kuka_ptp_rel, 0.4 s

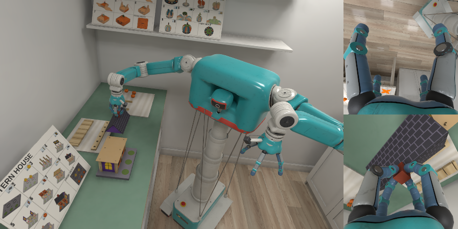R joints 30 66 -20 97 -108 101 -102, 432 -462 192, 1 0 -100, 59 -81 0, 16, tips 0 -14 123, 17 0 123, 0 16 123, -13 0 122. L joints 67 77 -42 116 -78 106 -33, 385 327 364, 0 0 -100, 0 -100 0, 126, tips 0 73 123, 73 0 123, 0 -73 123, -73 0 123. Torso joints 555. Base. Camera 1056 384 934, -66 -48 -58, -64 76 10

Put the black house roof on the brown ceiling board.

R: PTP_REL {A1 18.24, A2 -8.83, A3 -12.90, A4 -14.22, A5 -1.29, A6 0.76, A7 0.89}
R: GRIP(1.5)
R: SET_thumb({thumb_x 0.0, thumb_y -1.0, thumb_z 1.0})
R: SET_index({index_x 2.0, index_y 0.0, index_z 2.0})
R: SET_middle({middle_x -1.0, middle_y 1.0, middle_z 2.0})
R: SET_ring({ring_x -2.0, ring_y 0.0, ring_z 2.0})
